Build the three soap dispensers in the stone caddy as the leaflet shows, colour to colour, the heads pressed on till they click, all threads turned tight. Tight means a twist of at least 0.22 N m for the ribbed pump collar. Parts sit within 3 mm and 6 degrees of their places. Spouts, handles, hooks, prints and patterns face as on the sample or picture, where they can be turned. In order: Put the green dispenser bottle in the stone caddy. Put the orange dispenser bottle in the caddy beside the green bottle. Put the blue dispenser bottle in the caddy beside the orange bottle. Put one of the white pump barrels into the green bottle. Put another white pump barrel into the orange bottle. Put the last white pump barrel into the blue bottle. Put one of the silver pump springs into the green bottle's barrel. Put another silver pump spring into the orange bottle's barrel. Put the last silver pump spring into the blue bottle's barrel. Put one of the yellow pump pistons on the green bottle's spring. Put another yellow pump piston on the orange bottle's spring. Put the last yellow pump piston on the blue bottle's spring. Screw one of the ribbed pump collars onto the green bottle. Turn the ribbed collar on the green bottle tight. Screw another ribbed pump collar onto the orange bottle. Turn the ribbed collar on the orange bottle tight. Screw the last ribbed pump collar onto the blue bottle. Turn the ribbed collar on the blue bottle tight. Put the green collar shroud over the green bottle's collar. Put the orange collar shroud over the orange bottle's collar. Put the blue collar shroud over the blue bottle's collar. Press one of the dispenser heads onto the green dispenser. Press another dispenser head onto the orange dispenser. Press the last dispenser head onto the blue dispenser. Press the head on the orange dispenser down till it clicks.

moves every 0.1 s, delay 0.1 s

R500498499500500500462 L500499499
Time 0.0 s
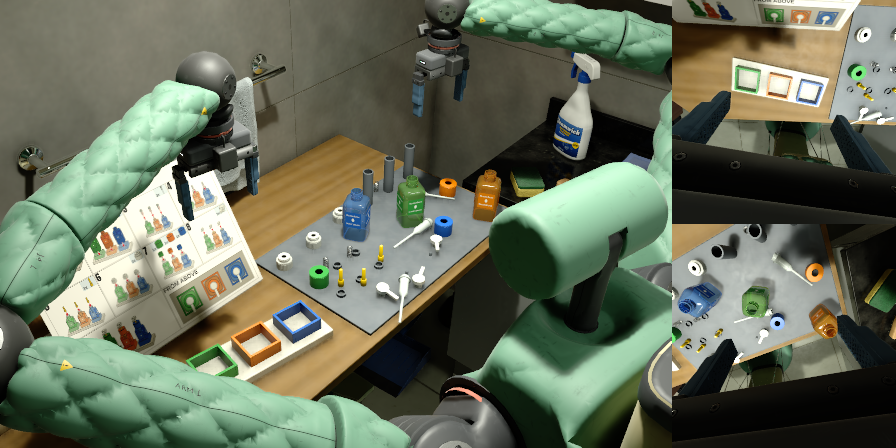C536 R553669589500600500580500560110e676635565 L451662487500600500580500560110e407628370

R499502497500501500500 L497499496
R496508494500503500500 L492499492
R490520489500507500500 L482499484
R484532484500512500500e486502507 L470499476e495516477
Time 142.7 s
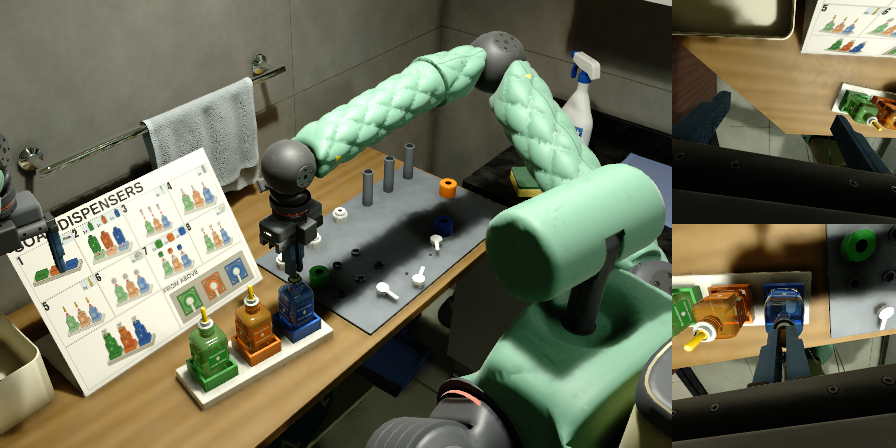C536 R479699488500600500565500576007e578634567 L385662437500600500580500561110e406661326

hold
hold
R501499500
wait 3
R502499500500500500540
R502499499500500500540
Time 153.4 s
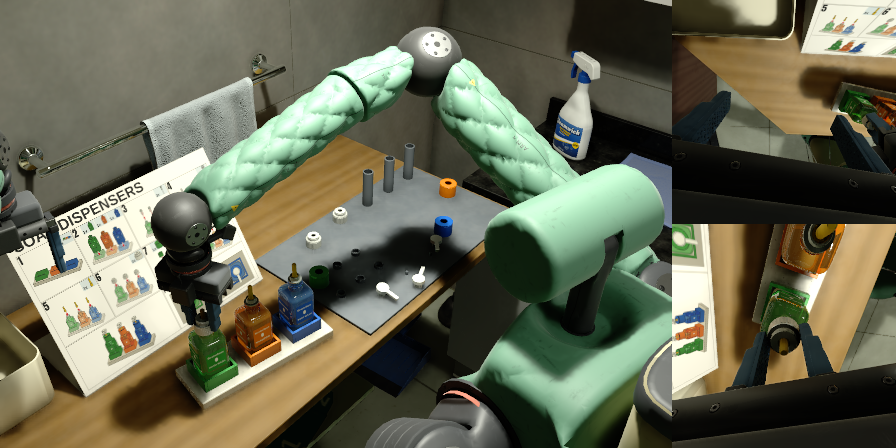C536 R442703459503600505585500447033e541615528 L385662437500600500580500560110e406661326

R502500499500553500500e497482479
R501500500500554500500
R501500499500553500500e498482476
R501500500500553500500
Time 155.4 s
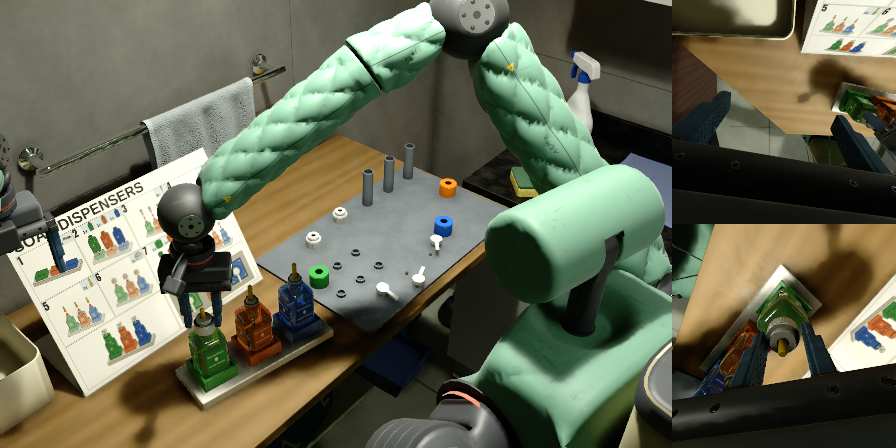C536 R442703460500600494400500495046e549586495 L385662437500600500580500560110e406661326

R502499500500498501500
R502498500500486501500
R502498500501472502500
R502499500501460502500
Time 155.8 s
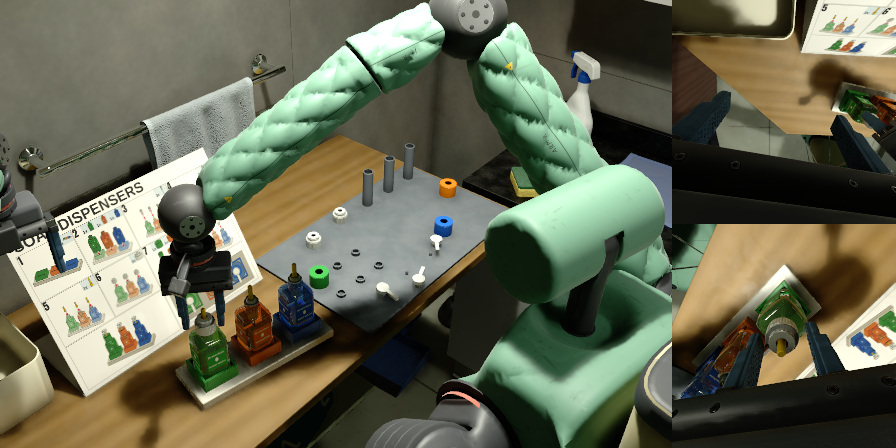C536 R442703460500600495403499474046e549588500 L385661437500600500580500560110e406661326

R501499500500453502500
R501499500500450503500
R502498500500449503500e489529532
R502498499501449503500
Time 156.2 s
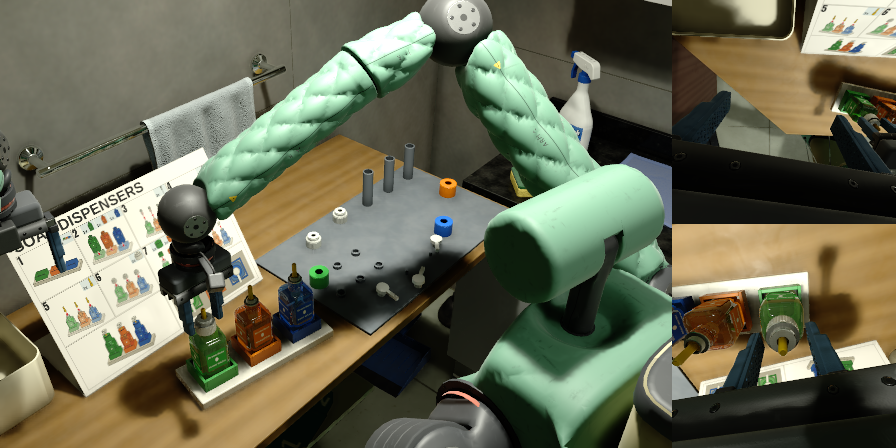C536 R442703460500600495446496416046e547598515 L385662438500600500580500560110e406661326

R501498498501450502500
R502499499501449502500
R501499500500450502500e488533524
R502499500500450502500
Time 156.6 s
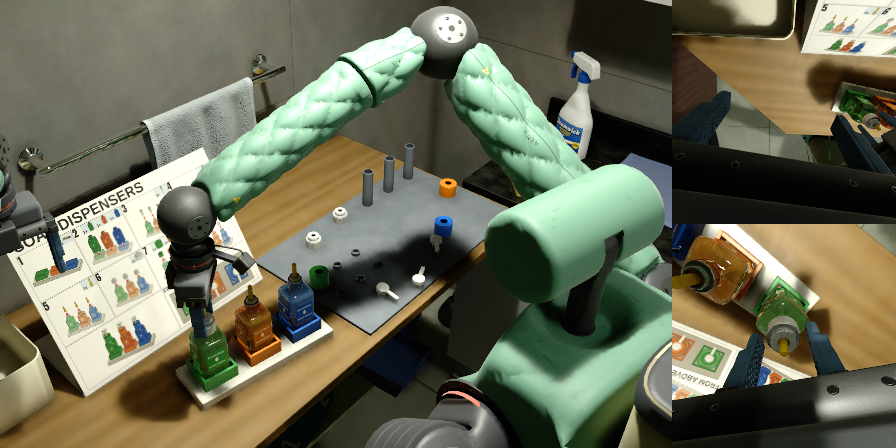C536 R442703460500600496518496402046e545610527 L385662437500600500580500561110e406661326

R502498499501449502500
R502498499501448502500e487532517
R501499500500449501500
R501499500500450501500
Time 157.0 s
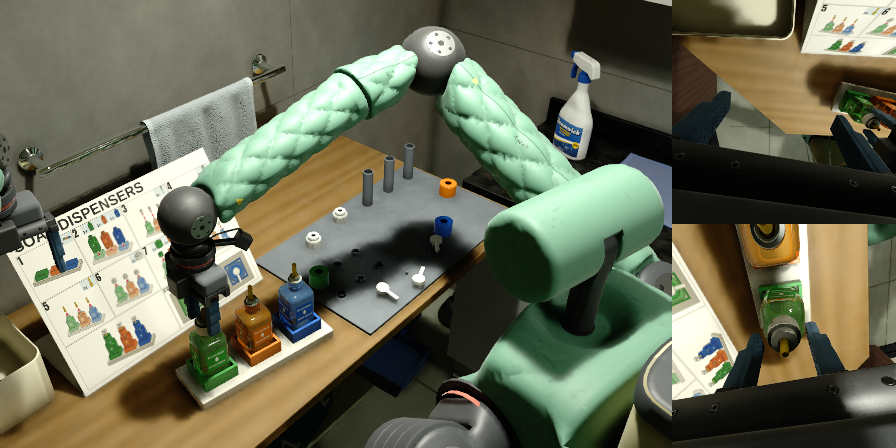C536 R442703459500600497581498441046e542621535 L385661437500600500580500560110e406661326

R501499500501449501500e489530512
R502498500501449502500
R502499499500449501500e489527508
R502499499500449501500
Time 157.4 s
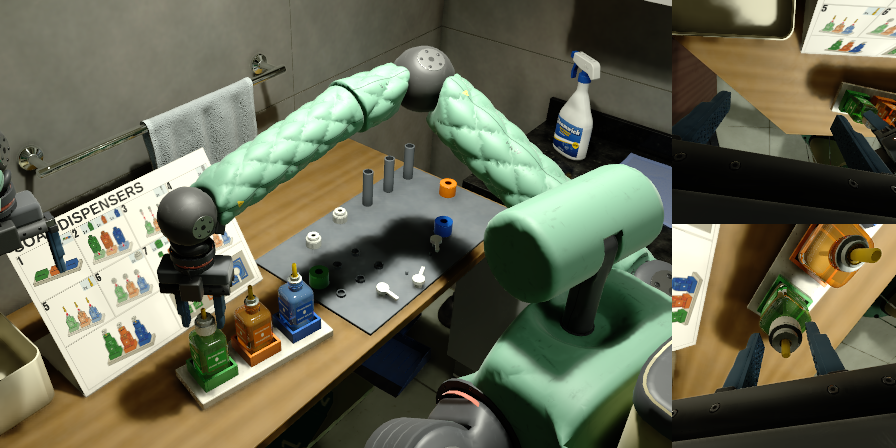C536 R443703460500600498599500512046e539632541 L385662437500600500580500560110e406661326

R501498499501448501500
R501499500501449501500e489527505
R502499499501449500500
R502499499501449500500e490524503
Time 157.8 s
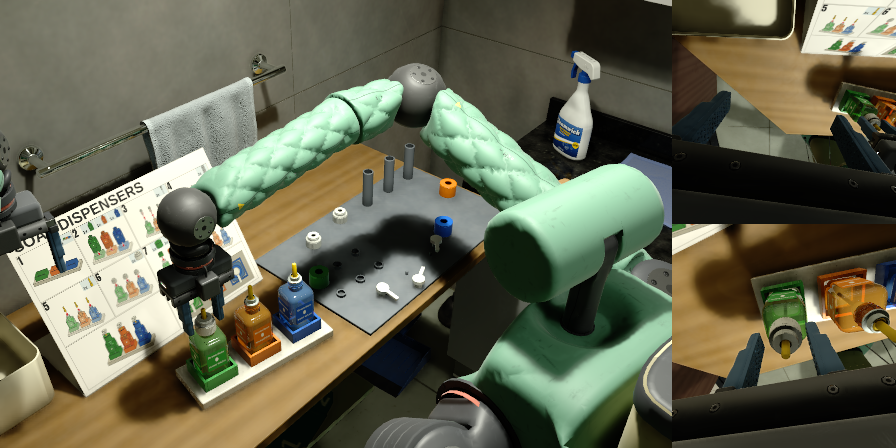C536 R443703459500600499563501578046e537642544 L385662437500600500580500560110e406661326

R502499500501451500500
R502498500500457500500
R501499500500464500500e493515500
R501498499500480500500
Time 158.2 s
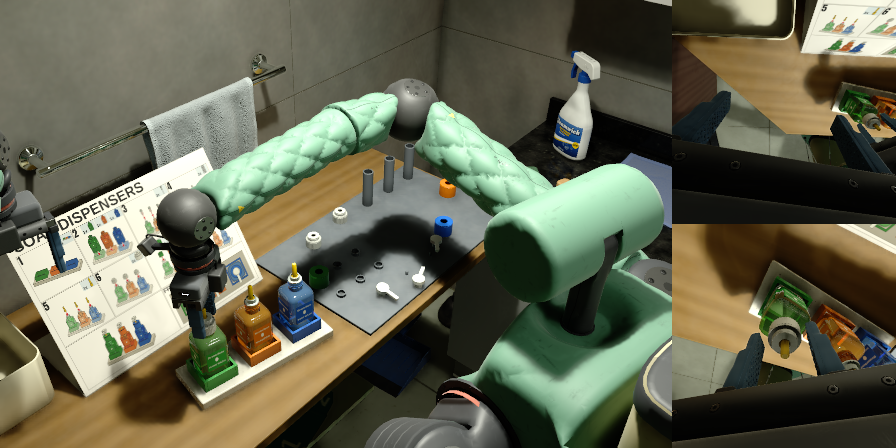C536 R443703459500600500503500600046e535649546 L385662437500600500580500560110e406661326

hold
hold
hold
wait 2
R502499500500500501494
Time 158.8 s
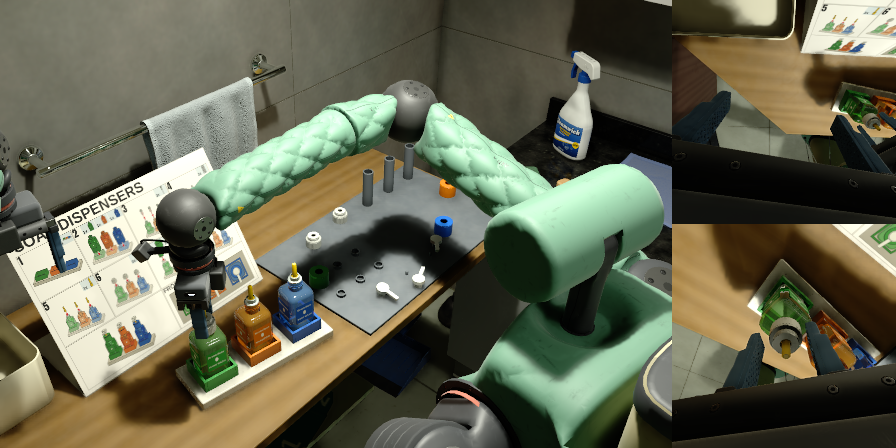C536 R443703459501600500497500600046e535649546 L385662437500600500580500560110e406661326

hold
hold
R501498500500500500494
hold
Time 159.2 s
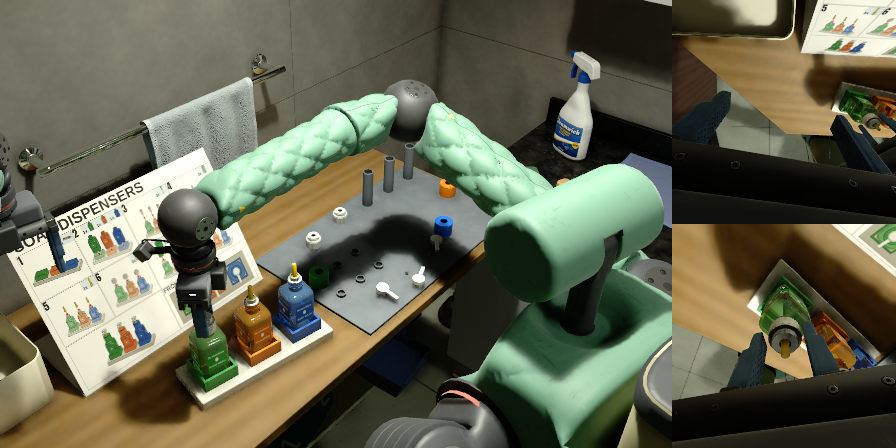C536 R443703459500600500497500600035e535649546 L385662437500600500580500560110e406661326

R501499500500500500494
hold
hold
R501499500500508500500
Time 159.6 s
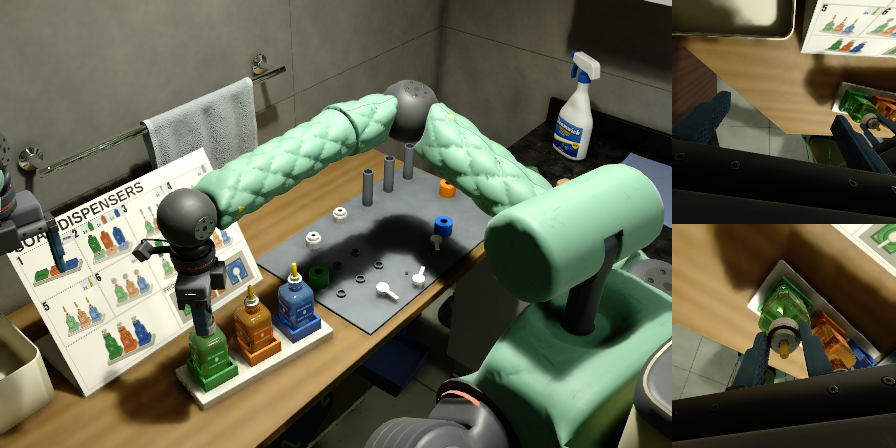C536 R443703459500600500497500600034e535649546 L385662437500600500580500560110e406661326

R501499500500521500494
R502499499501535500500
R502499499501546500500
R502499499500551500500e500484492
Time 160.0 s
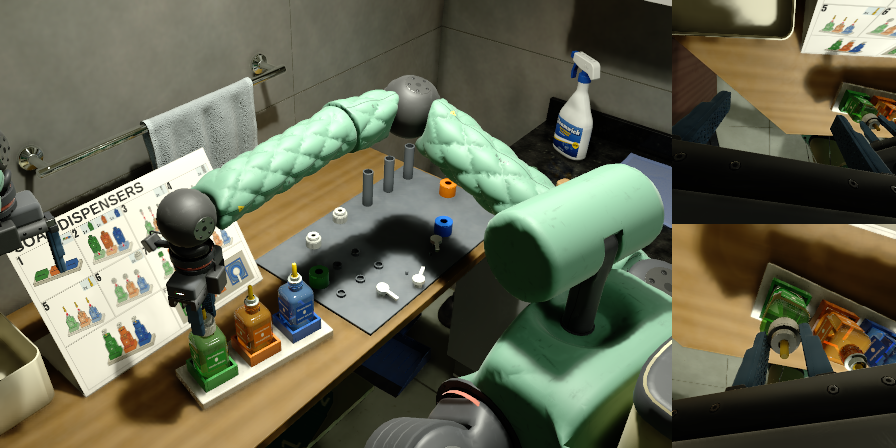C536 R443703459500600500544500590033e536644544 L385662437500600500580500560110e406661326

R501499500500553500500
R501499500500554500500e501480490
R501499500500554500500
R502499500500553500500
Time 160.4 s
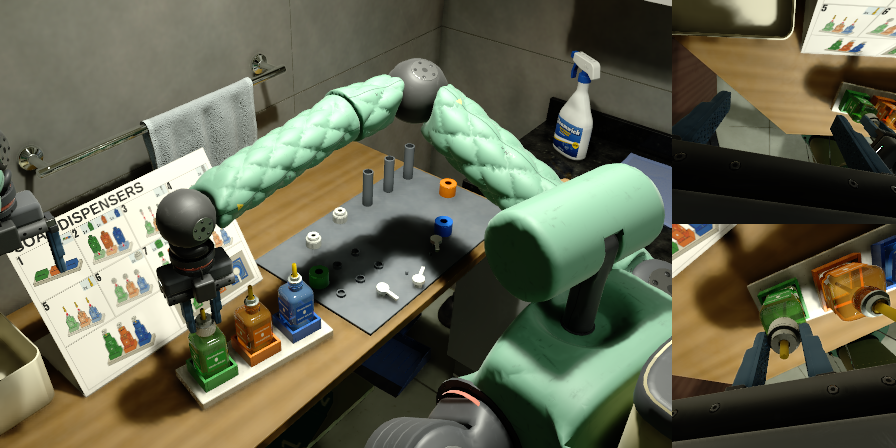C536 R442703459500600500595500531033e538634541 L385662437500600500580500560110e406661326

R502499500500553500500e501480487
R502499500500553500500
R502499499500553500500
R502499499500553500500e500478482
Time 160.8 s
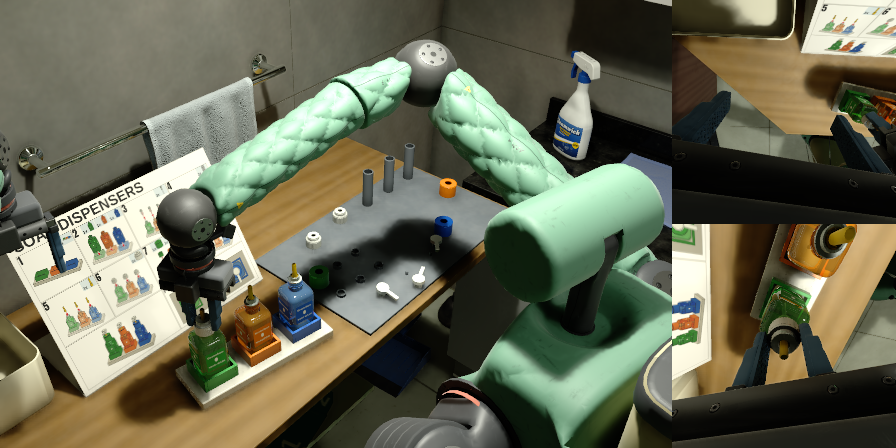C536 R443703459500600500589500454033e541623536 L385662437500600500580500560110e406661326

R502499499500553500500
R502499499500553500500
R502499500500554500500e499477476
R501499500500554500500
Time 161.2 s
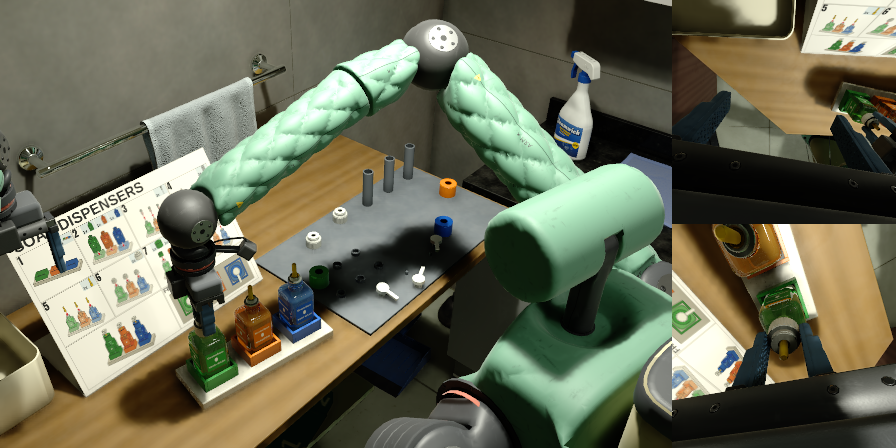C536 R443704459500600500529500404033e544611527 L385662437500600500580500560110e406661326

R501499499500553500500
R501499499499554500500e499478471
R501499499499554500500
R501499500500554500500
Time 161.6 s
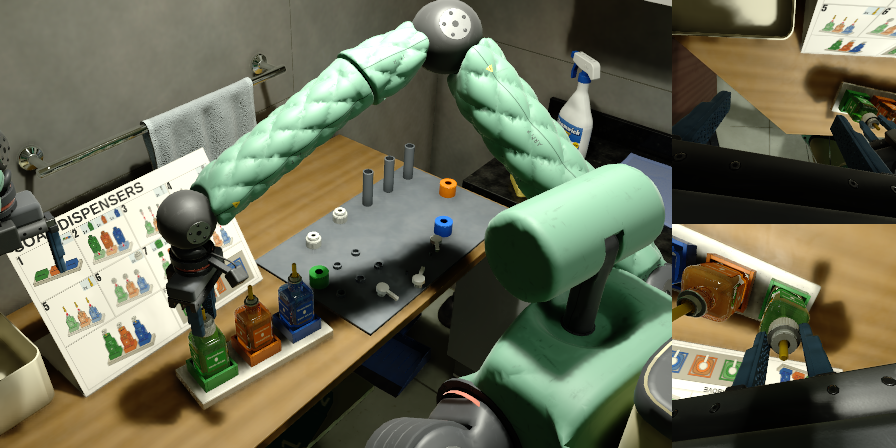C536 R443704459500600500452500413033e546599515 L385662437500600500580500560110e406661326

R502499500500552500500
R502499500500553501500e499480461
R501499500500554501500
R501499499500554500500
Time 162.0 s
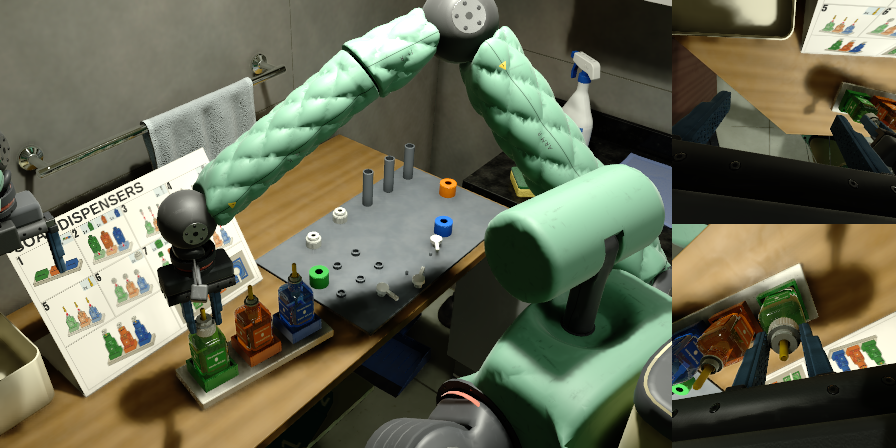C536 R443704459500600500404500472033e548588499 L385662437500600500580500560110e406661326

R501499500500551500500
R501499500500546500500e493498484
R502499500500541500500e491509508
R502499501500531500500e491512516
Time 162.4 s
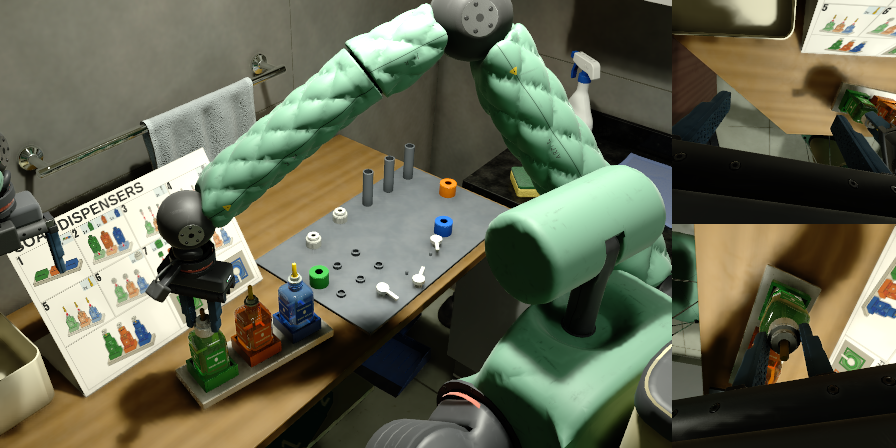C536 R442704459500600500409500541033e549584491 L385662437500600500580500560110e406661327

R502499500500516500500
hold
hold
hold
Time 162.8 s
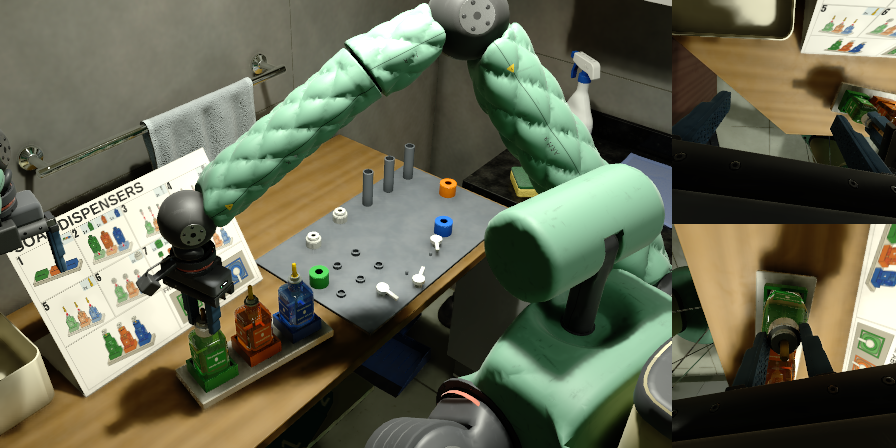C536 R443704459500600501415499553033e548585492 L385662437500600500580500560110e406661326

hold
R502499500499500500513
hold
hold
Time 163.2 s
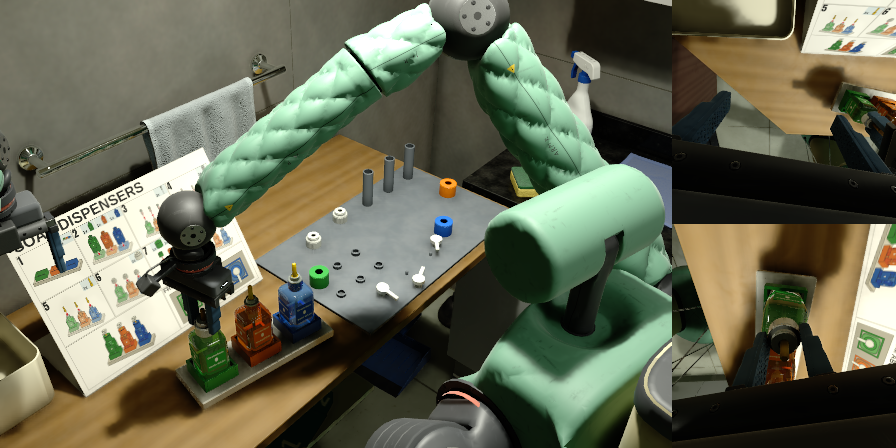C536 R443704459500600500415500553040e549585492 L385662437500600500580500560110e406661326

hold
R501498500
R501498500500488500500
R501498500500473500500
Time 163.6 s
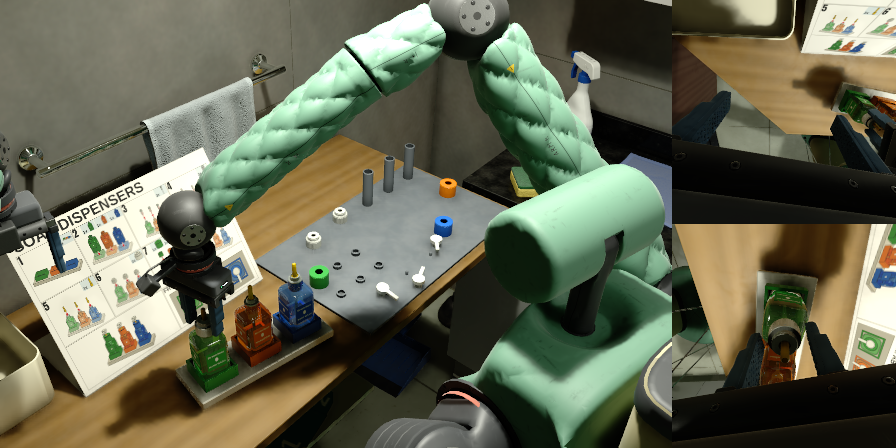C536 R443704459500600500412500547046e548586494 L385661437500600500580500560110e406661326

R501499501500461500500
R502499501500452500500
R502499499500446500500
R501498499500446500500
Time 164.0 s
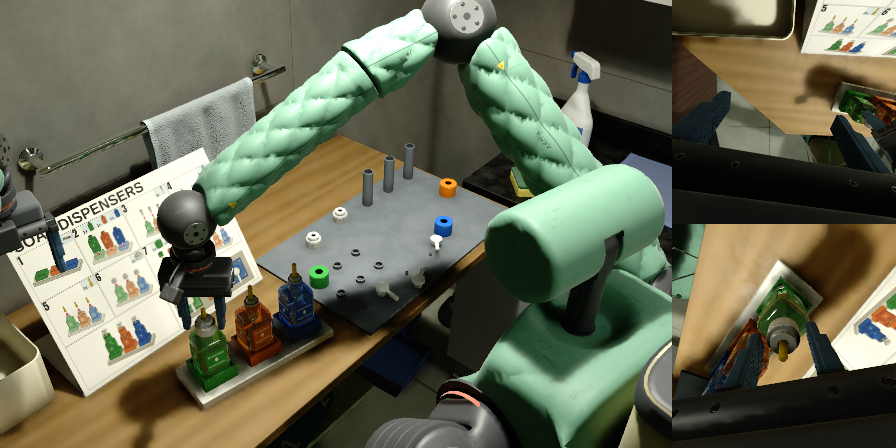C536 R443704459500600500402500481046e547595510 L385662438500600500580500560110e406661326

R501498499500445500500
R501499499500445500500
R502499500500445500500
R502499500500445500500
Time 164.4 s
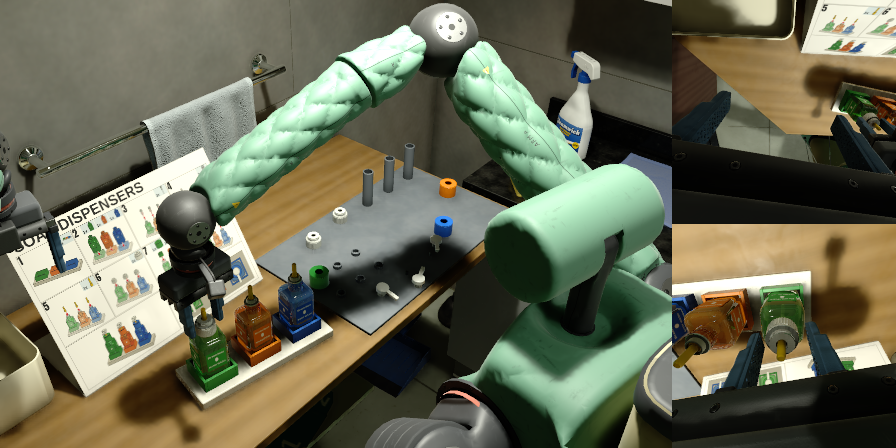C536 R443704459500600500447500415046e544608524 L385662437500600500580500561110e406661326

R502499500500446500500e488534522
R501499500500446500500
R501498499500445500500
R502498499499446500500e489532516
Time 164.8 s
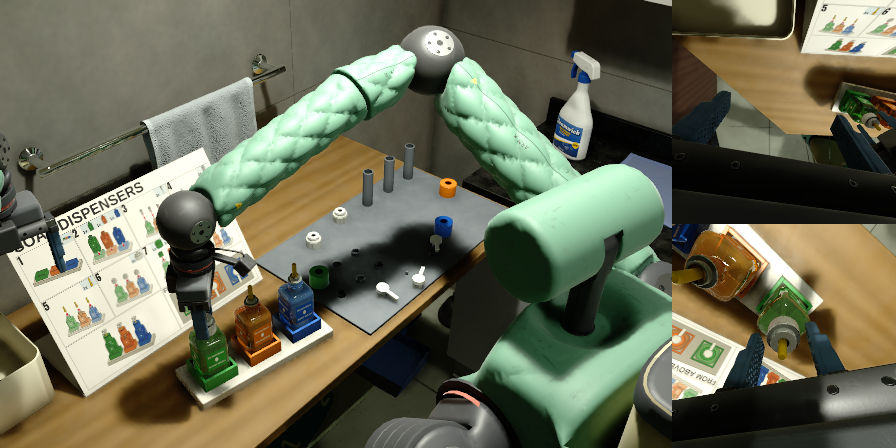C536 R442704459500600501525501403046e541621534 L385662437500600500580500560110e406661326

R502499500499445500500
R502499500500445500500
R501499500500446500500
R501499499500446500500e490528508
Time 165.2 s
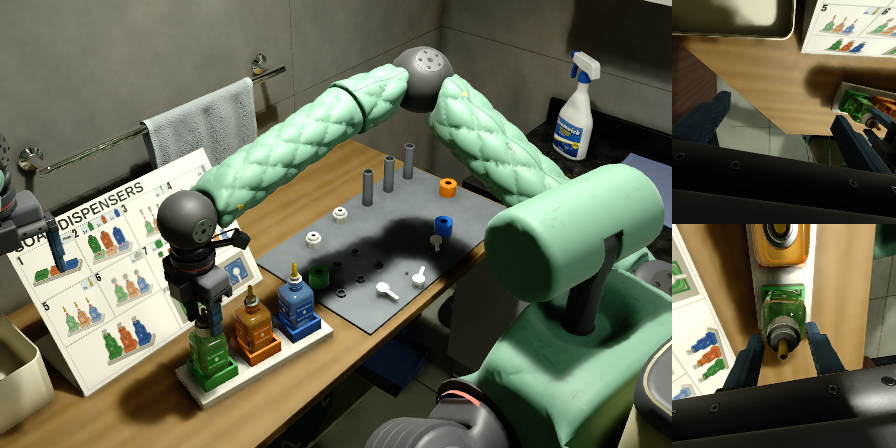C536 R443704459500600500587500452046e539633541 L385662437500600500580500560110e406661326

R501499499500445500500
R502498499500446500500
R502498500500446500500e491526506
R502499500500445500500
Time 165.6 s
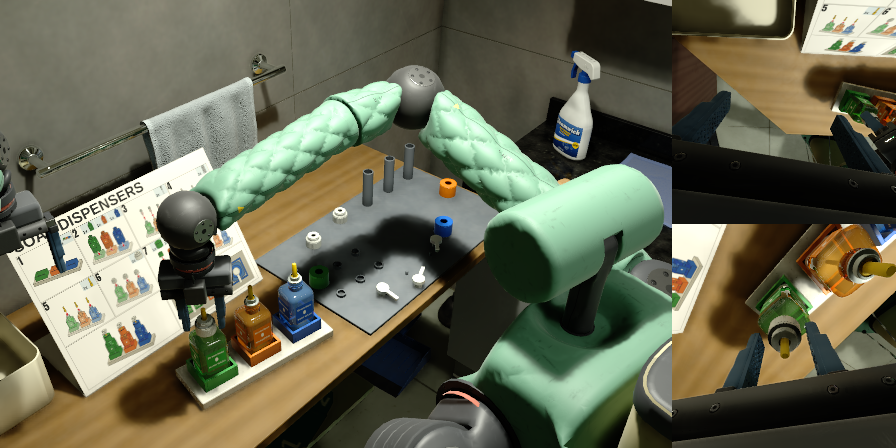C536 R443704459500600500595500531046e536643544 L385662437500600500580500560110e406661326

R501499500500446500500
R501499500500446500500e491524502
R501498500500444500500
R502499499500445500500
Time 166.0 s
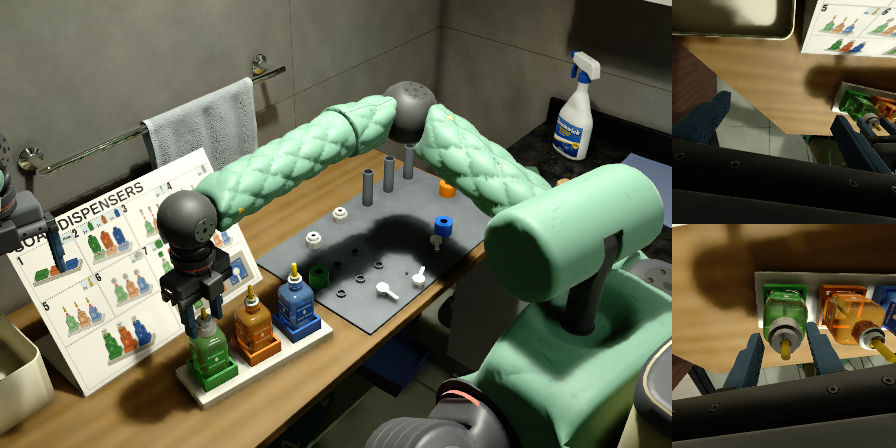C536 R443704460500600500542500591046e534651546 L385662437500600500580500560110e406661326

R502499499500452500500
R501499500500461500500e494514499
R501498500500476500500
hold
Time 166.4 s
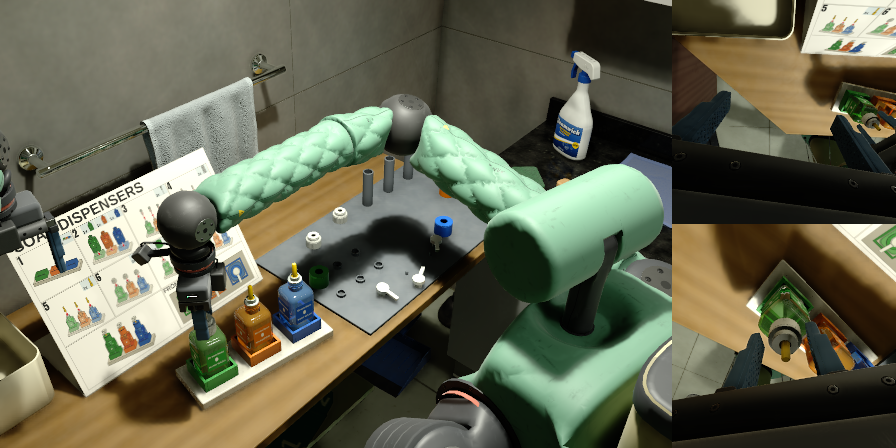C536 R442704459500600500487500599046e533657547 L385662437500600500580500560110e406661326

hold
hold
R502499500500500500494
hold
hold
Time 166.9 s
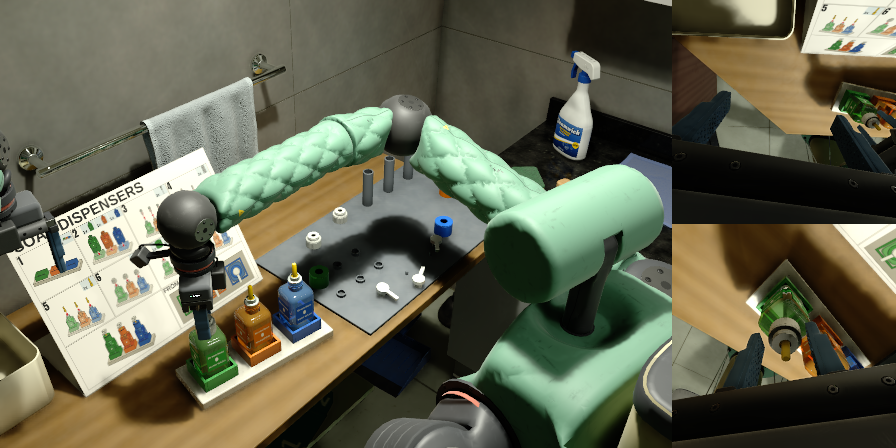C536 R443704459500600500485500599041e533657547 L385662437500600500580500560110e406661326

R501498500500500500494
hold
R501498499500500500494
hold
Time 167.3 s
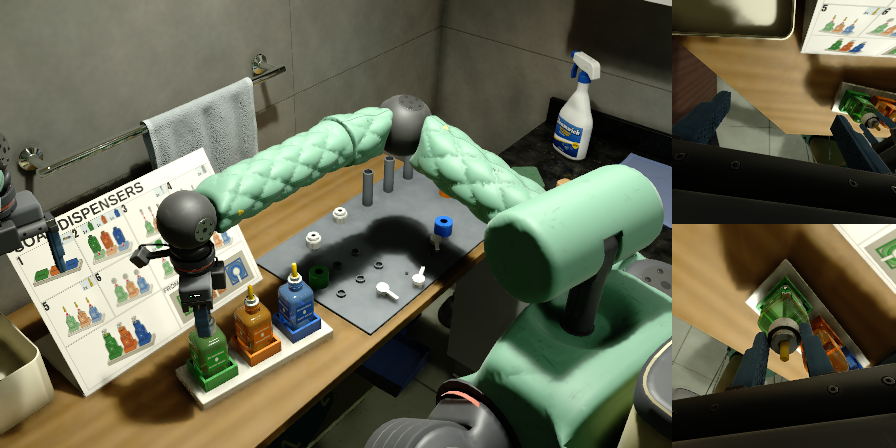C536 R443704459500600500485500599034e533657547 L385662437500600500580500560110e406661326

R502499499500500501494
R502499500500506501500
R502499500500519500500
R501499500500532500500
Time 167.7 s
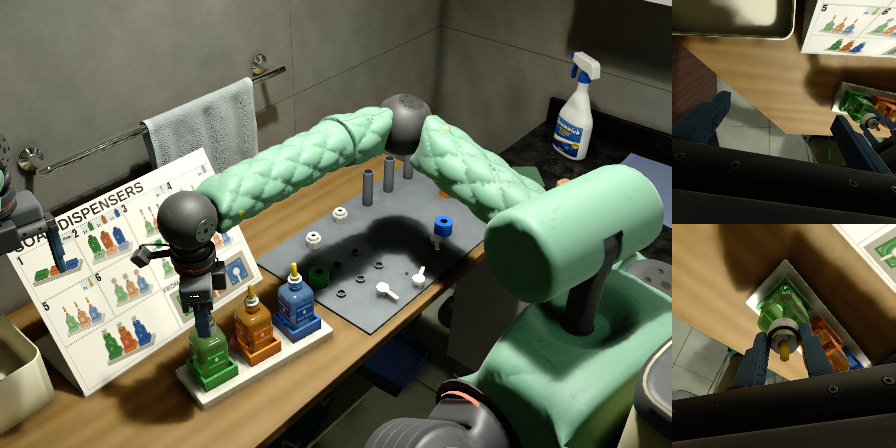C536 R443704459500600500497500600034e533656547 L385662437500600500580500560110e406661326

R501499499500544500500
R501499499500551500500e500487495
R502499499500554501500
R502499500500554501500
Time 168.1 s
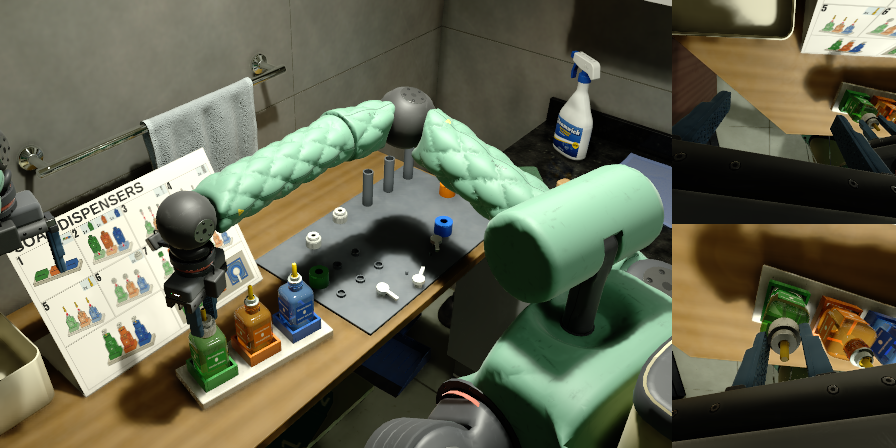C536 R443704459500600501555499583034e535649546 L385661437500600500580500560110e406661326

R501499500499553500500e501485494
R501499500499553500500
R501499499500553500500
R501499499500554501500
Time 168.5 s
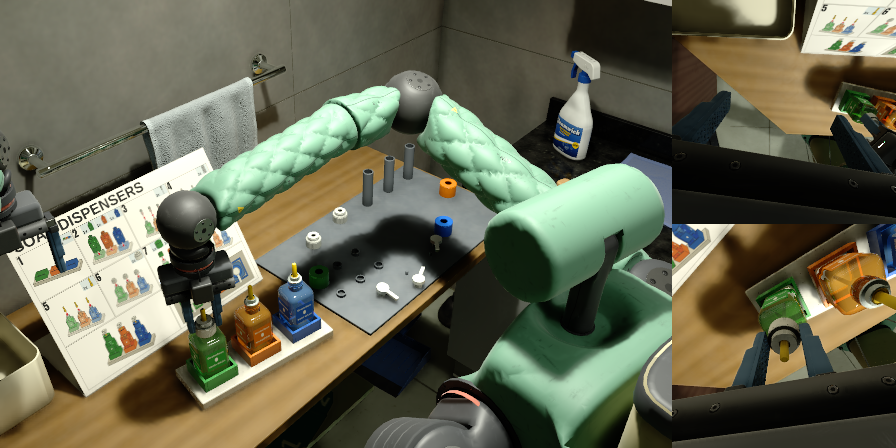C536 R443704459500600500598500519034e537640543 L385662437500600500580500560110e406661326

R501499499500553501500e501480489
R502499500500553500500
R502499500500554500500
R502499500500555500500
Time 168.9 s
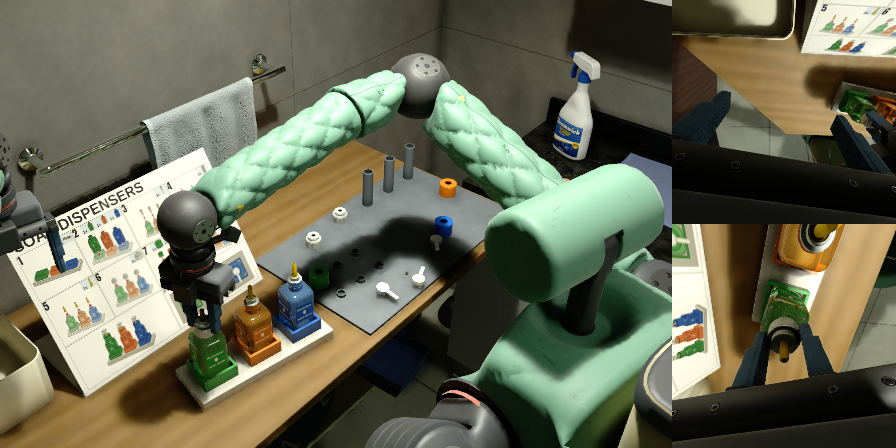C536 R443704459500600500582500443034e539630539 L385662437500600500580500561110e406661326

R502499500500553500500e500478483
R502498500500554500500
R501498499500553500500
R501498500500554500500
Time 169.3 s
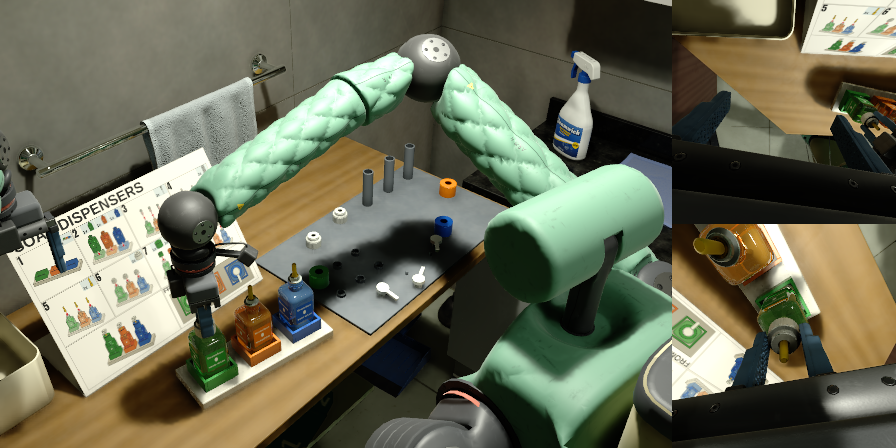C536 R443704459500600500516500401034e542619533 L385662437500600500580500561110e406661326

R501498500500554500500e499476477
R502498499500555500500
R502498499500555500500
R502498499500554500500e500477471
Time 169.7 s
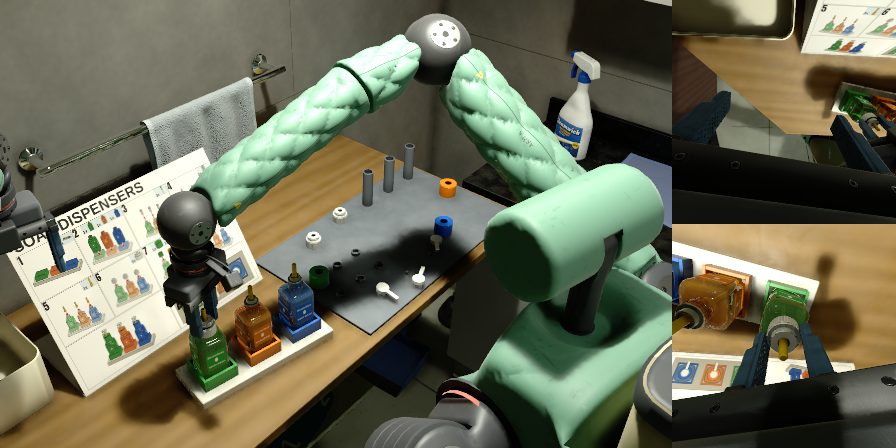C536 R443704459500600500442500419034e544606523 L385662437500600500580500560110e406661326

R501498500500554500500
R501498500500556500500
R501498500500556501500
R501498500500551501500
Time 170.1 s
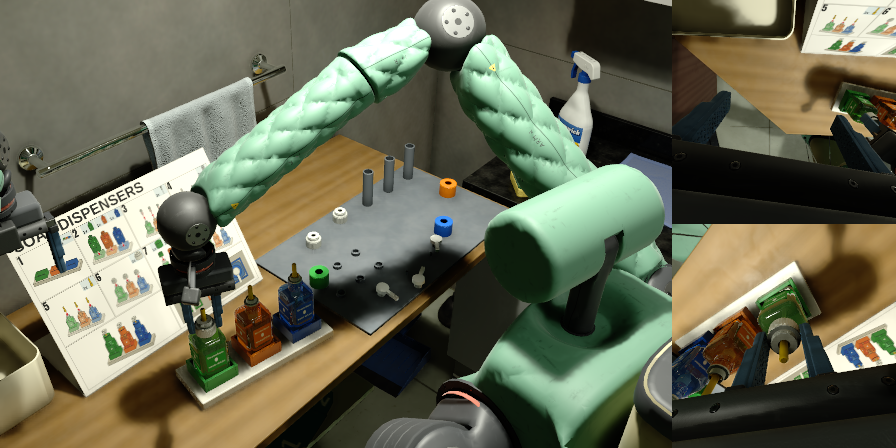C536 R443704459500600500401500485034e547595509 L385662437500600500580500561110e406661326

R501498500500545500500
R501498500500534500500
R501498500500518500500
hold
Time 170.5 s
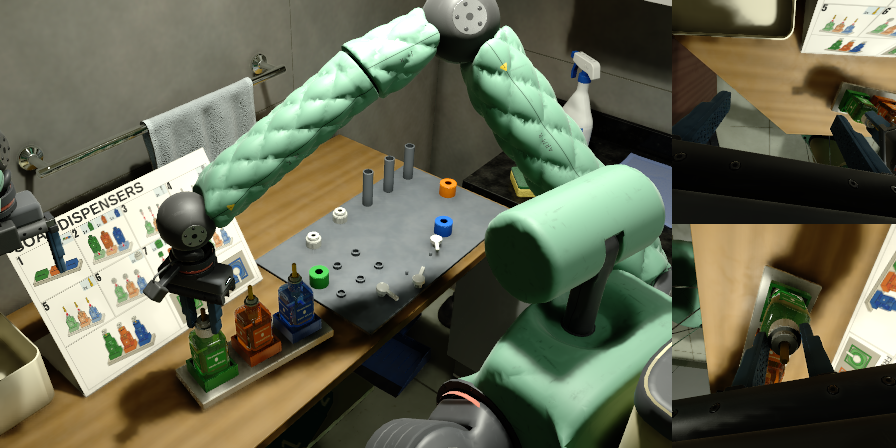C536 R443704459500600500409500541034e548589499 L385662437500600500580500560110e406661326

hold
hold
R502498500500501501519
hold
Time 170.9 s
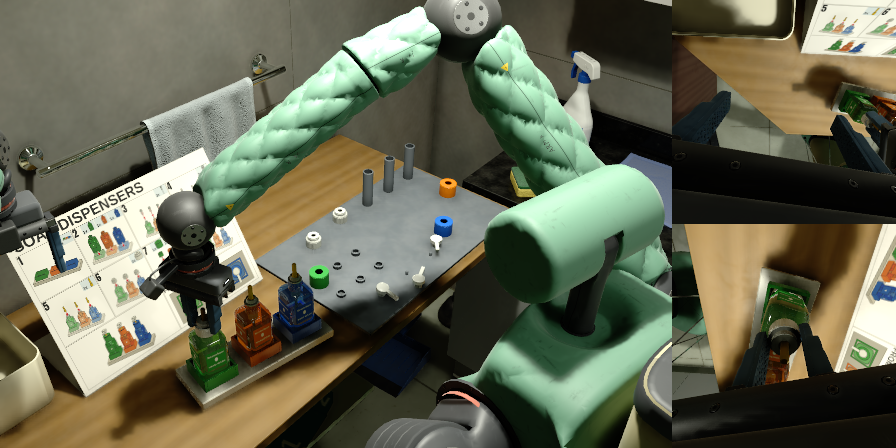C536 R443704459500600500409500542033e548588499 L385662437500600500580500560110e406661326

R501498500501501500500
hold
R502497500
R502491500
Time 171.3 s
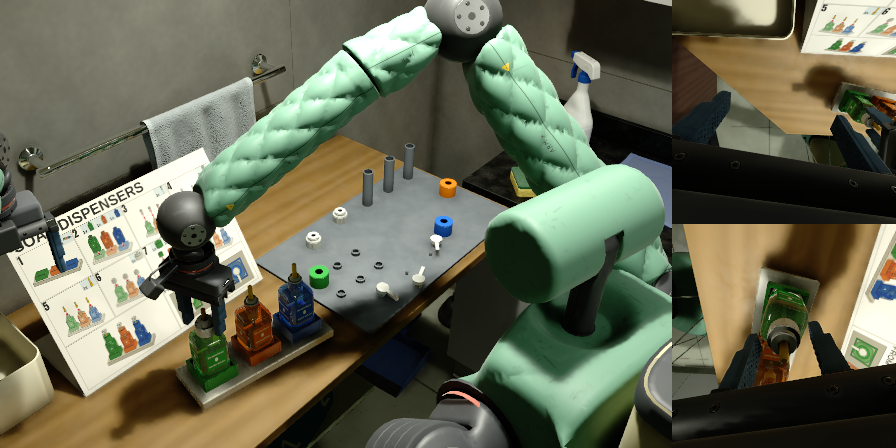C536 R442704459500600500410500543053e548588499 L385662437500600500580500560110e406661326

R502480501500499500500
R504467504500497500500
R509461514500492500500
R516465530500483500500
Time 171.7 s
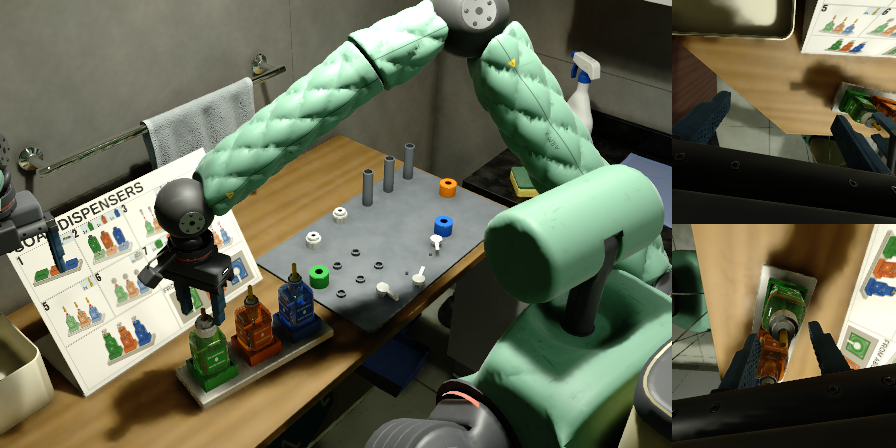C536 R443694461500600500408500540053e554585501 L385662437500600500580500560110e406661326

R522476544499474500500
R525492551499470500500
R527504555500468500500e521521553
R526512552501469500500
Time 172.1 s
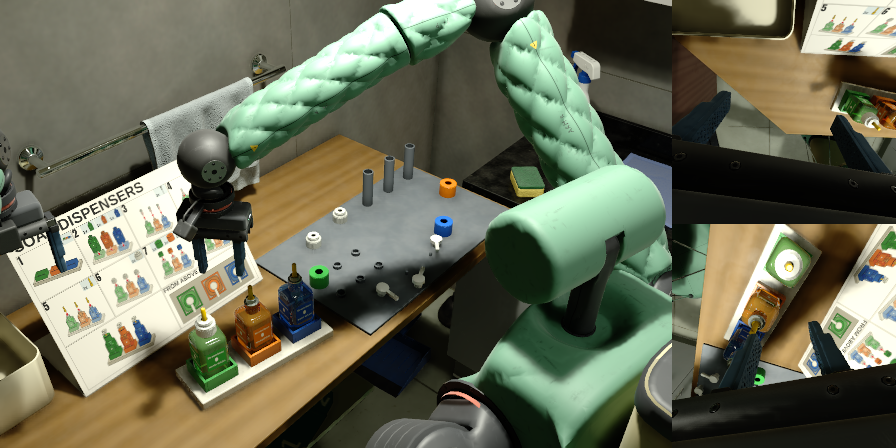C536 R453687480500600500400500502053e567590523 L385661438500600500580500560110e406661326

R526514550501469500500
R526516551500469500500
R527517553500469500500
R527518554500469500500
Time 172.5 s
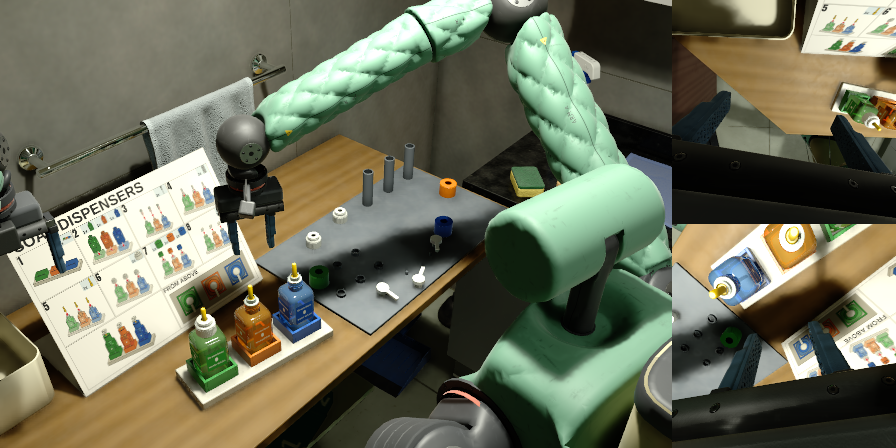C536 R463694502500600500410500456053e580601545 L385662437500600500580500561110e406661326

R526517551500469500500e524532538
R526516551501469500500
R527516552501469500500
R526516551500470500500
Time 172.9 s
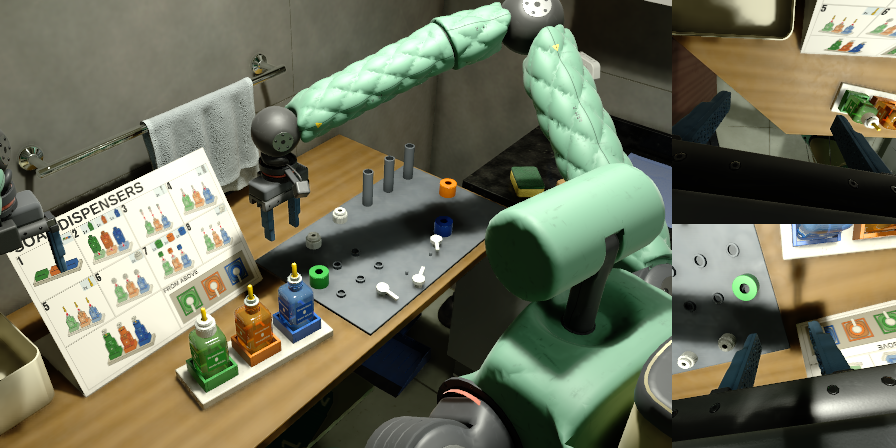C536 R474702525500600500439500421053e594614561 L385662437500600500580500560110e406661326

R526516552500469500500e527534528
R526516552501469500500e526531524
R526517552501469500500e526532522
R525517551500469500500e525532520
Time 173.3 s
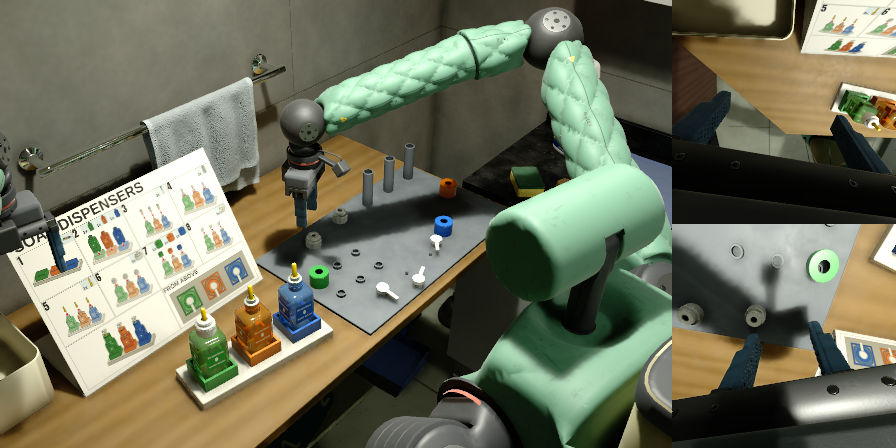C536 R485710548500600500481500402053e609628572 L385661438500600500580500561110e406661326

R526517551500469500500e525532518
R525516550500471500500e523529515
R523517545501474500500
R518518535501478500500
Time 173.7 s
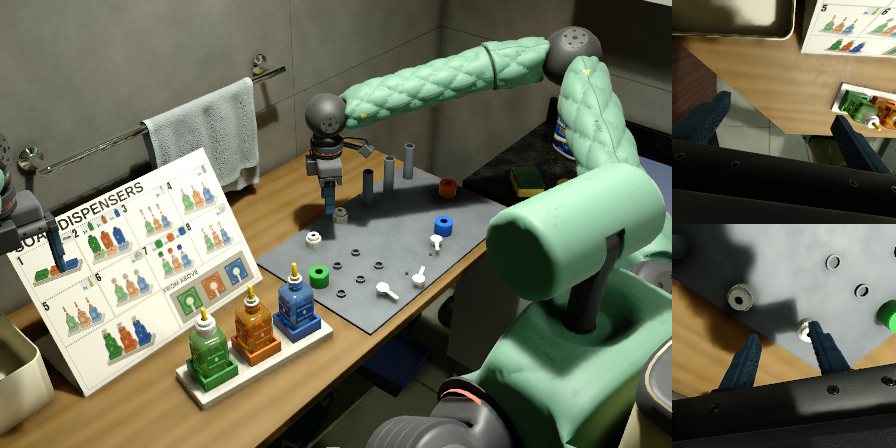C536 R496717570500600500524500403053e622639578 L385662437500600500580500561110e406661326

R513517524500484500500
R507513512500492500500
R503509504
hold
